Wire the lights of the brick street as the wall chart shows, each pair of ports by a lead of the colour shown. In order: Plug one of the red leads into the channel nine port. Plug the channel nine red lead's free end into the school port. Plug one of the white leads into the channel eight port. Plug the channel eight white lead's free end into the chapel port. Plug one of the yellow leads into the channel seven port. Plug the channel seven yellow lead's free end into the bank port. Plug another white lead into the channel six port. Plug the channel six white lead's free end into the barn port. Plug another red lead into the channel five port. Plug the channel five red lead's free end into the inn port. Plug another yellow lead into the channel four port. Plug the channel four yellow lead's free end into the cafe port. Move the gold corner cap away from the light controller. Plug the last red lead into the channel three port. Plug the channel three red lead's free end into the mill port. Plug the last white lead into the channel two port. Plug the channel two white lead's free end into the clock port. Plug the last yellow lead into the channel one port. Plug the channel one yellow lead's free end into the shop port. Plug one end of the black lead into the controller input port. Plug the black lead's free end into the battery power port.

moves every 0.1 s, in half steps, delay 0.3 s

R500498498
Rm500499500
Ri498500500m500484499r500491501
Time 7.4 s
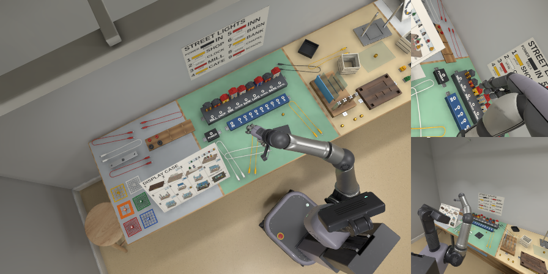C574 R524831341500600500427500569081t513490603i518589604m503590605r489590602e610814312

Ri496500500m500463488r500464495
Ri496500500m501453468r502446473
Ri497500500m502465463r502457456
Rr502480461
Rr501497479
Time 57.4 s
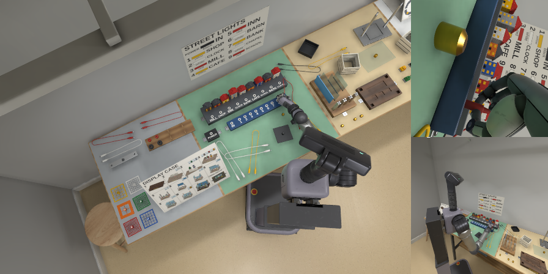C574 R573913428513549586407476528001t512529590i516545591m505538552r492537546e624890319

R500498498498500500500t500497499i499504499
R498490494494498502500t500494500i499509499m500499503r500499502
R495476484486496503500t501495500m500499505r500499504
R489464473474494507500t502499500r500499504
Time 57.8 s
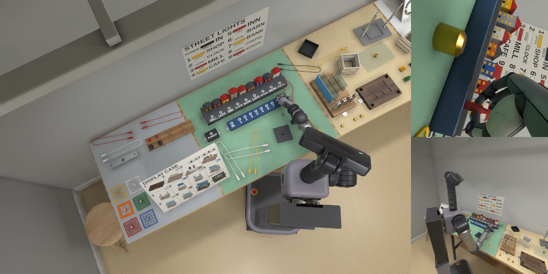C574 R573913428513549586407475528005t512526591i515548592m505538551r492537546e624890319

R486450461461490512500t502502500i500501500m500500505r500499504e545482520
R482440449445486517500m500500505r500499505e572462543
R481432443435482519500t501501500m500500505e591440566
R483428441429480521500m500499504r500499504e592420580
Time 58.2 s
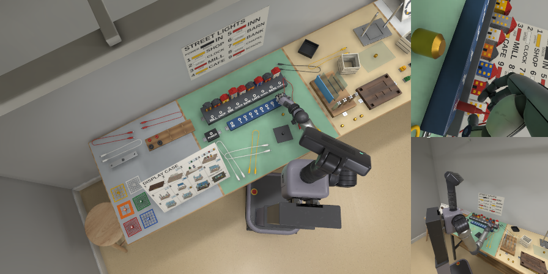C574 R572910426510555583407476528013t513521591i514556591m505537556r492536549e626889320

R485432445435482519500e578416578
R488442457447486516500e559424563
R491458470463490510500e538446544
hold
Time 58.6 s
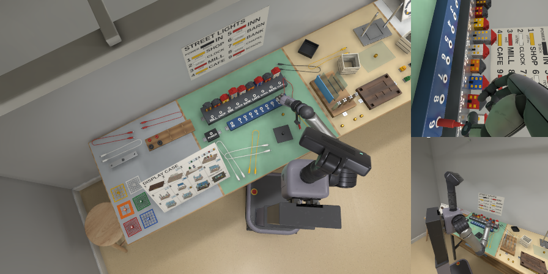C574 R569900417497579561407475527011t514523591i515556592m505537562r492534554e638881329

hold
hold
R500498500498500500500
hold
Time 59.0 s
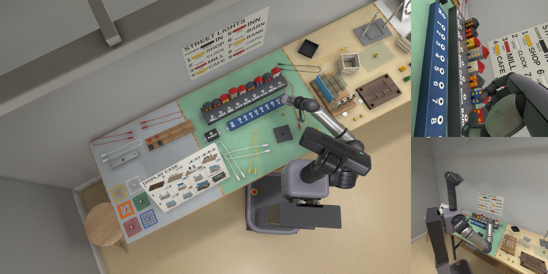C574 R567893411488591540407476527011t514523591i515556592m505536563r492534556e646872337

hold
hold
B500500506
B499499516
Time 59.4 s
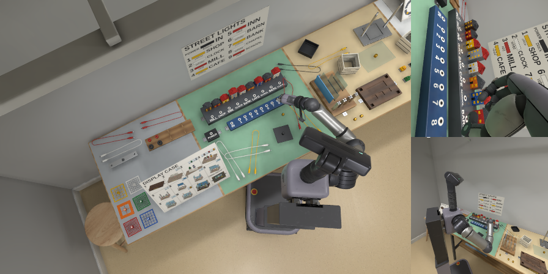C574 R567892410487591538407476527011t514523591i515556592m505536563r492534556e646871337

B498498527
B498497538
B498496549
B497496558
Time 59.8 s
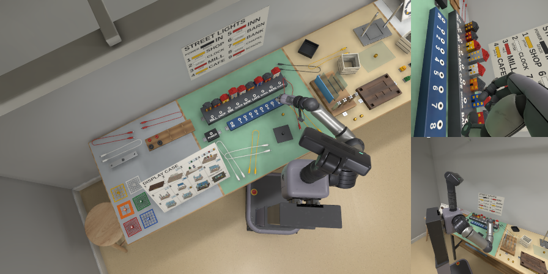C574 R565892410487592538406476525011t514523591i515556592m505536563r492534556e645871339

B497495565
B496495570
B496494575
B496494577
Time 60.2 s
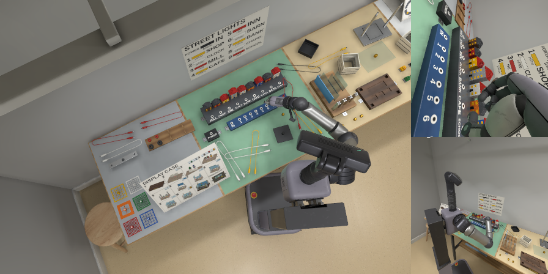C574 R548892407481592536404476512011t514523591i515556592m505536563r492534556e638871348

B496494578
R498500498 B496494577
B497494575
B497495570
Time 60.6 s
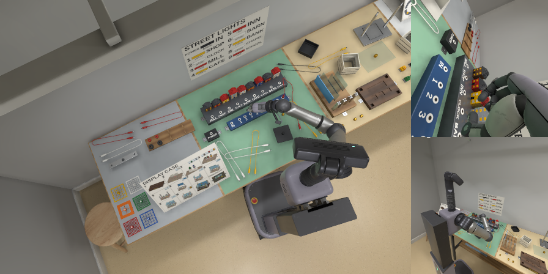C574 R524892397474592531403476490011t514523591i515556592m505536563r492534556e624871359

B497496564
B497496557
B497496548
B498497537
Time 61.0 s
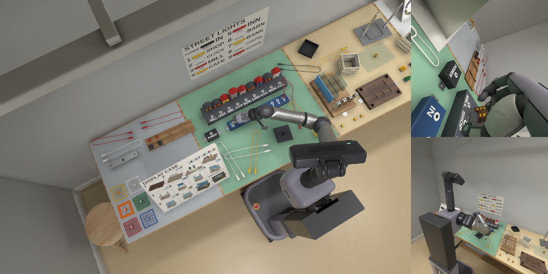C574 R502892382468592524408476469011t514523591i515556592m505536563r492534556e608871368

B499498527
B499499516
hold
R500498498
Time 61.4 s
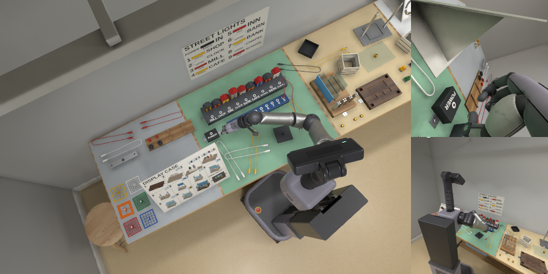C574 R489892369465592519414476456011t514523591i515556592m505536563r492534556e597871371

hold
hold
hold
hold
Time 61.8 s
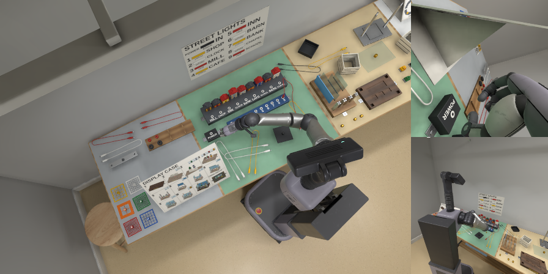C574 R487892366464592518415476453011t514523591i515556592m505536563r492534556e594871371

R510502500498500498500e512490511
R526504503494502494500e525476521
R554510510488504489500e549460532
R579516518483508485500e570446537
R605522525477510479500e589440534
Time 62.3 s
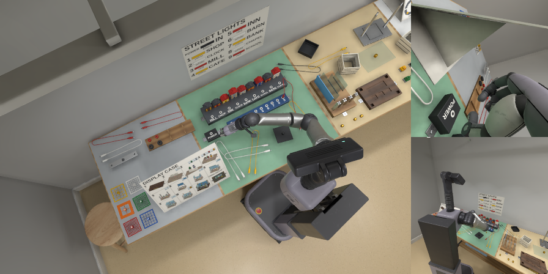C574 R487892366464592518415476453011t514523591i515556592m505536563r492534556e595871372

R621526528471512477500e599442523
R629528528469512477500e603436515
R633530528467514476500
R633528530469514477500
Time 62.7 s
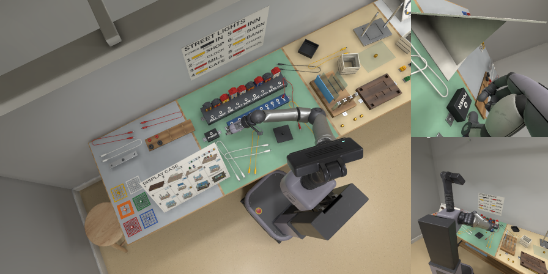C574 R499895369472595511412479458011t514523591i515556592m505536563r492534556e605863377

R633528530469516477500
R635530530469514479500
R635530530467514480500
R635530530467510480500
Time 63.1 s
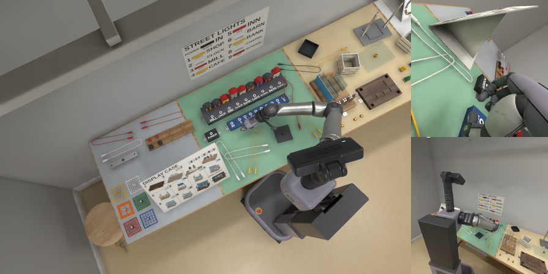C574 R521900374485599496406484468011t514523591i515556592m505536563r492534556e622853379

R635528532469506483500
R637528532469502483500
R637530530469500483500
R637530530469500485500
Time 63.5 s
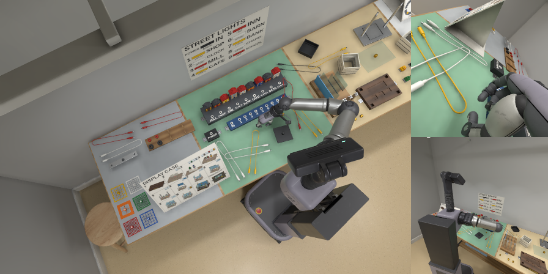C574 R541905378495598481403490477011t514523591i515556592m505536563r492534556e635843376

R635528530469500485500
R625526528468500489500
R611524525472500491500
R587518518476500493500
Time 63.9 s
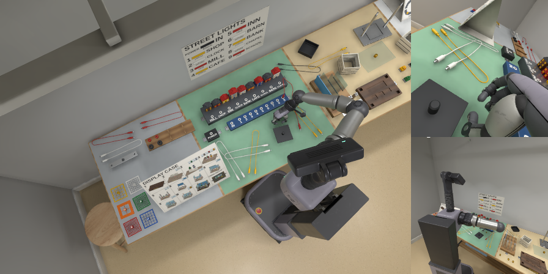C574 R564910383504593464402496480011t514523591i515556592m505536563r492534556e642837373

R565514513482500495500
R544510508488500495500
R528506505
R514502503496498498500
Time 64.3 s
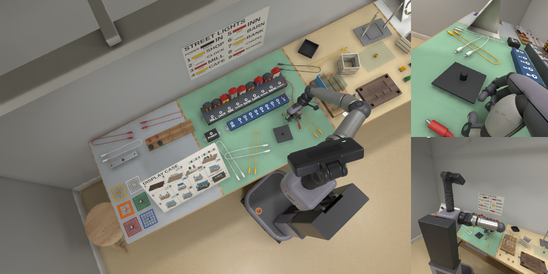C574 R586914388510584447402499481011t514523591i515556592m505536563r492534556e643836372

hold
hold
R500500498500500500500
hold
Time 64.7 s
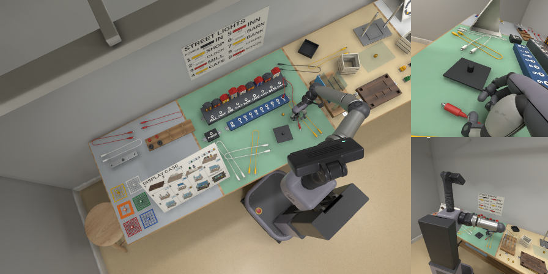C574 R592916389511581443402500481011t514523591i515556592m505536563r492534556e642837372

hold
R498498500
R498500496
R501506488
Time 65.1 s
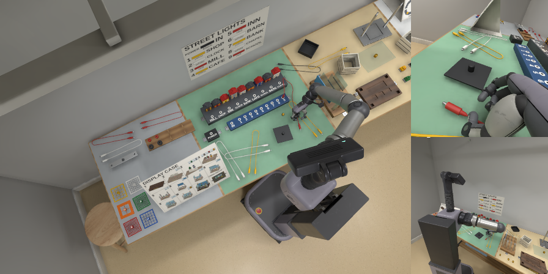C574 R593916389511581442402500480011t514523591i515556592m505536563r492534556e642837373

R503516476
R508526464
R508532462
R506534466
R503530476
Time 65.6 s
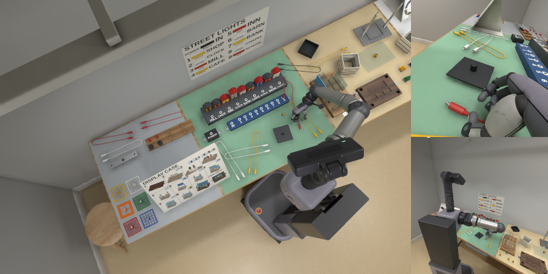C574 R593917387512581442402500480011t514523591i515556592m505536563r492534556e643837372

R501524486
R500516492
hold
hold
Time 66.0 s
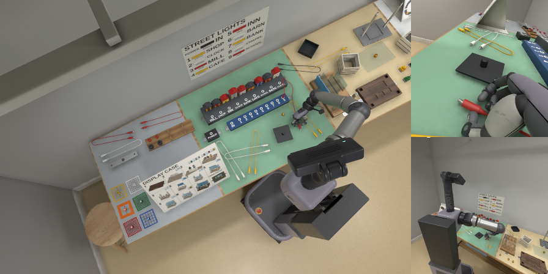C574 R594923382511581442402500480011t514523591i515556592m505536563r492534556e643838372

hold
Rt500505500i500495500
hold
Ri501495500
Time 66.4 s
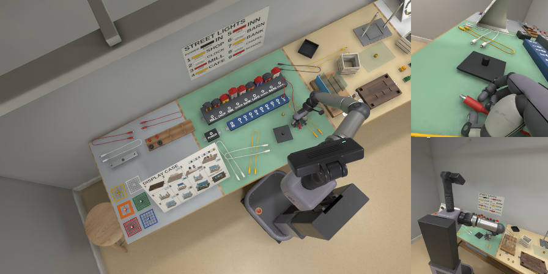C574 R594924382511581443402499480011t514523590i515556592m505536563r492534555e643839372

Ri501495500
Ri501495500
Rt499498500i500495500
Rt500506497i501493496m500500499r500500499
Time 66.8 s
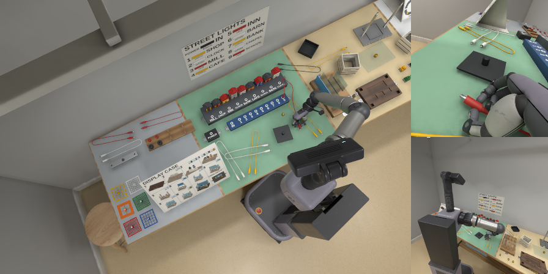C574 R594924382511581443402499480004t515527591i515551592m505536563r492534555e643838372

Rt502515492i503485490m500500497r500500498
Rt503522487i505481485r500500497
Rm500500497
R502498496m500500497
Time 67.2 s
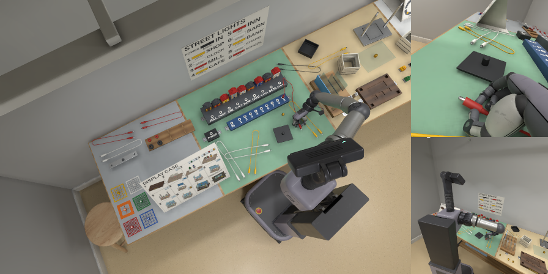C574 R594924382511581443402499480002t515527590i516547591m505536562r492534555e643838372

R502490496r500500498
R502474496t503521487i505481486m500500497r500500498
R498454498500502498500t502519489i504482488r500500498
R498448500t502515492i503486491m500500497r500500498
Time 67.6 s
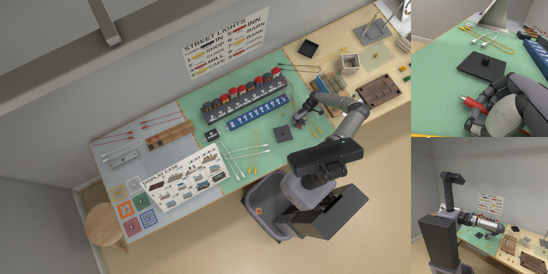C574 R594924382511581443402499480000t515529590i516546591m505536558r492534553e643839372

R498452500t501510495i502490494r500500498
R498468500i502490494m500500498r500501498
R498482498m500501498r500501498
hold
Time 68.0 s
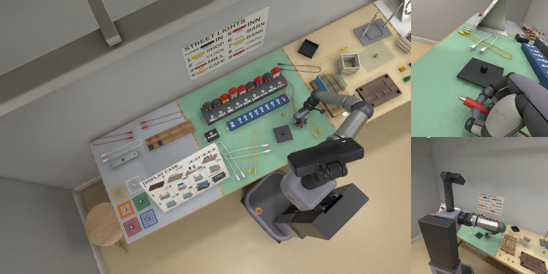C574 R594917382512581443402500481000t514529590i516546591m506536555r492534550e645834371

hold
Rm500501500r500501499
hold
R498498500
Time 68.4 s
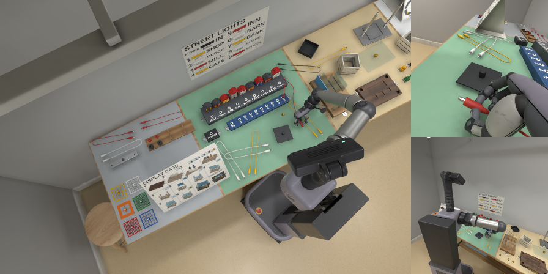C574 R594914382511581443402500481001t514528590i516546592m506537553r492535548e646831370

R496492506506500502500
R493484512514502505500
R491470526530504507500
R486460537543506512500
R482452551557508515500
R479452557565508515500e519424475
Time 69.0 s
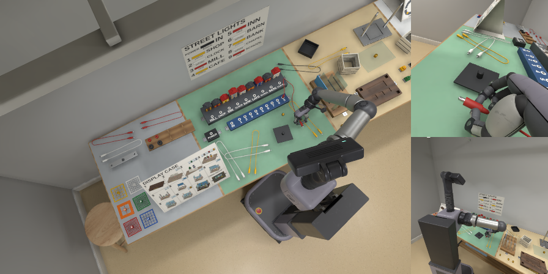C574 R594913383510584446402500481001t514528590i516546592m505538553r492536547e646830370

R477456561571510515500t502510495e515428475
R477460563573512515500t503511495i502489493
R475464565573512515500
R477468565573512513500t502513494i502487492
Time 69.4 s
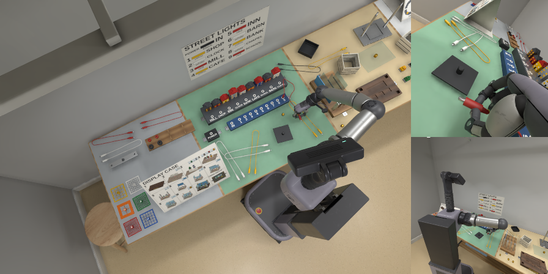C574 R591906393501597475401497485001t514528590i516546592m505538553r492536547e650820367

R475472565573514513500i503488493r500501500
R477474565574514511500t501511495i502489494
R477478559568514509500
R482482551560514509500t502513494i503487492
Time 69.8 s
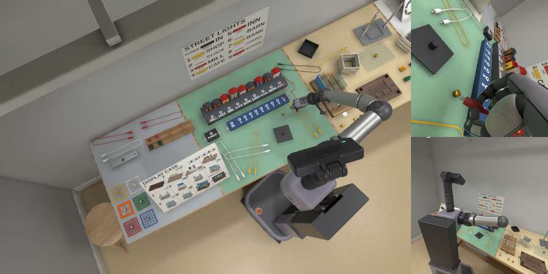C574 R587901405491598517401493490001t515528590i516546592m506538553r492536547e653812362

R480486547556514507500t502512494i502488492
R476488547554514507500t502511495i502489493
R470490549554514507500t502510496i502490494
R451490554550514508500
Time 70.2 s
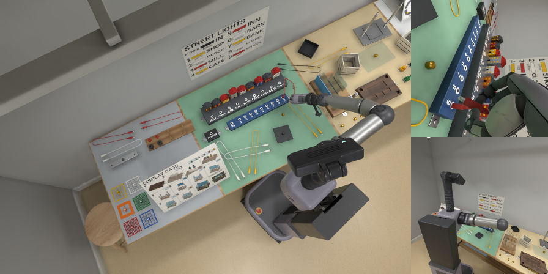C574 R584897414489586549401490494001t514528590i516546592m506538553r492537547e656815359

R429490559544516510500t502511495i503489493
R403494562534518510500i502489493
R381500563520520511500t502514493i503487492
R371510554510518510500t502516492i503486490
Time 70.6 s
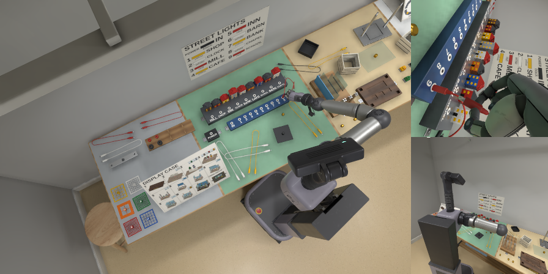C574 R578895425491565575401486499002t515528590i516546592m506538553r492537547e657826358

R372520542502518508500t502518490i503484488
R391528527500514506500t502519488i504482486
R413530516498510504500t503521487i504481485
R440526507498508502500
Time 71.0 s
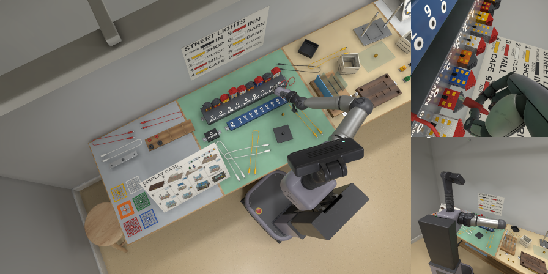C574 R559895435495555583402480508001t515529590i516546592m506538553r492537547e643829374

R462520502
R480510501t503516491i503484489r500500499
Rt502512494i502488492m500500499
R496500498t502509496i502490494
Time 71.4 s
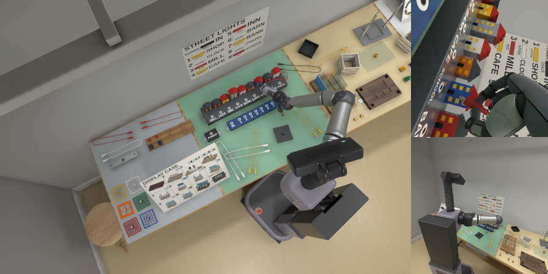C574 R546900438499556583403478514000t514529590i516546591m506538553r492537547e625831384

hold
hold
hold
R500504498504500498500
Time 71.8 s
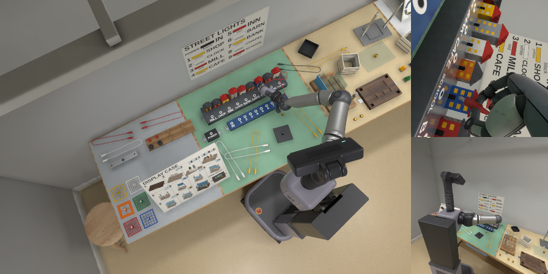C574 R544901439500556583404478515001t515528590i515546592m506538552r492537546e622832385

R500510496508502496500
R502518496510502496500
R502522496512502497500
R500524496508502496500
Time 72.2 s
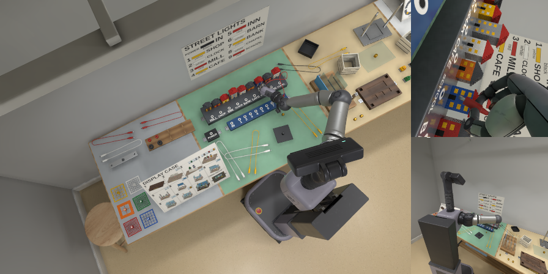C574 R544902439500555583403478514002t515528590i516546592m506538552r492537546e622832385

R500520496
R498516498
R500512498
R500510498502500500500
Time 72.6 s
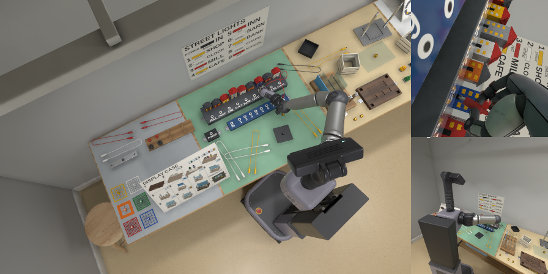C574 R545905438502551586403479514002t515528590i516546592m506538552r492537546e619834386

hold
Rt501511494i502489493m500500501r500500501
Rt502514493i503487492
Rt502516492i503485490
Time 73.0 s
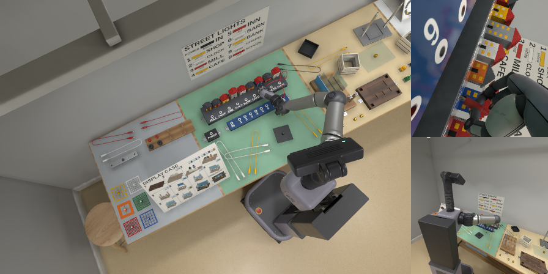C574 R545907438502550587403480515002t515528590i516546592m506538552r492537546e618835386

Rt503517491i503484488
Rt503519489i504482487
Rt504521487i505481484
R498502498i505481485
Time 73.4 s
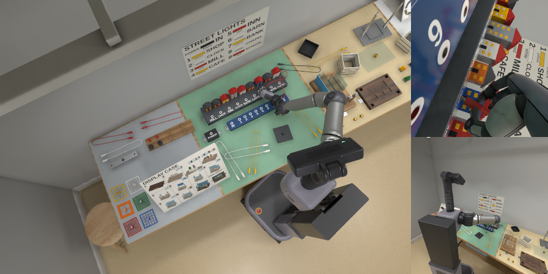C574 R545907438502550587403479514001t514529590i516546592m506538553r492537547e618835386

R498504498498500498500
R496506498
R494508496
R492510494
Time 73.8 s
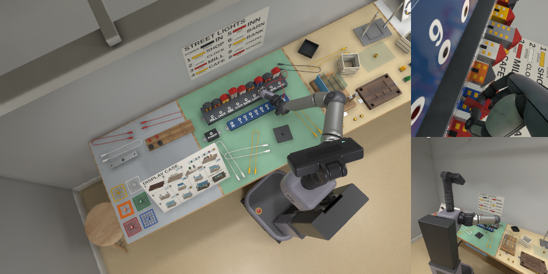C574 R545907438502550587403479515000t514529590i516546591m506538553r492537547e618835386

R492512492
R492514494500500500500
R496516496500500502500
R498518496
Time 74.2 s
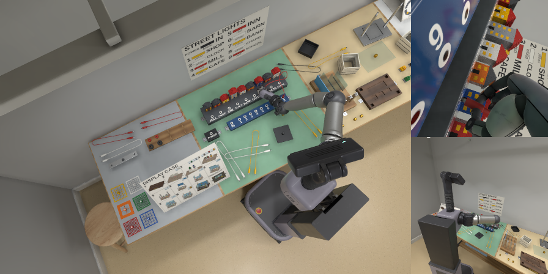C574 R544908438503550587403480515000t513529590i516546591m506538553r492537547e617835386

R500520496498500502500
R500522498498500502500
R502522498
R500518500500500502500
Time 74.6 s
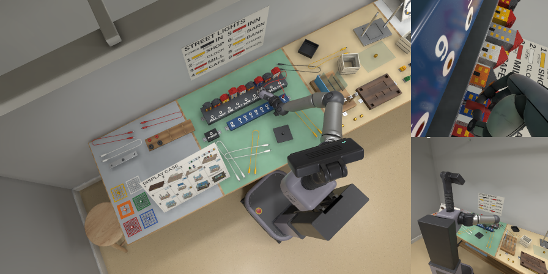C574 R543909438502550587403479515000t511530590i516546591m506538553r492537547e616836386

R500518498
R500520498
R500520498498498500500
hold
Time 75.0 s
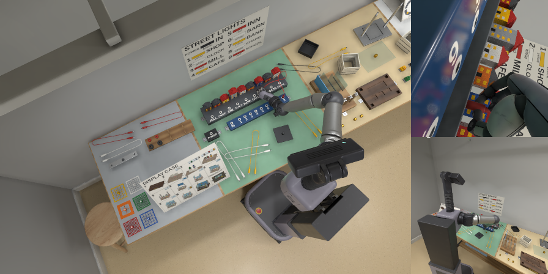C574 R543910438502549587404477515000t511530589i516546591m506538553r492537547e615837386

hold
R500518500498500498500
hold
R500516498
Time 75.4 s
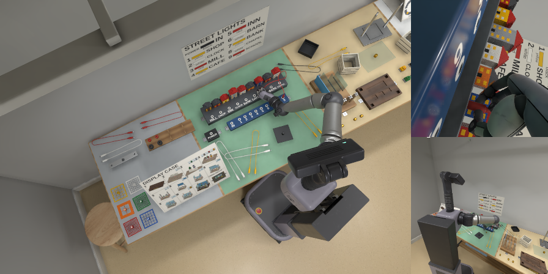C574 R543910438500549587404476514000t510530589i516546591m506538553r492537547e615838386

R500508498
R500500498500500500500
R500496498
R500494498
R500494498
R500492498
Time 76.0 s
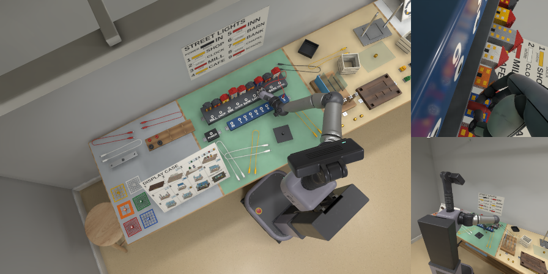C574 R543910438501550587404476515000t510530589i516546591m506538553r492537547e615837386

Rt506517490i504483489r500500499
Rt505513493i503487493m500500499
Rt504512494
Rt505515492i503486491
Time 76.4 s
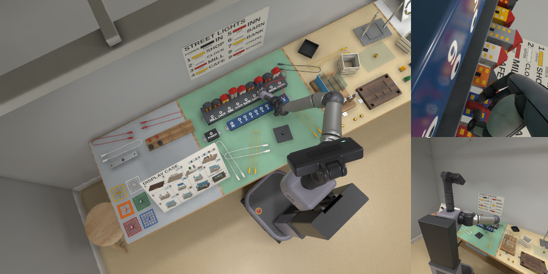C574 R544910438501549587404476515000t511530590i516546591m506538553r492537547e616837386

Rt505517490i504484489
Rt505519488i504482487m500500501
Rt503510495i502490494
R498498498t500500501i500500501m500500499
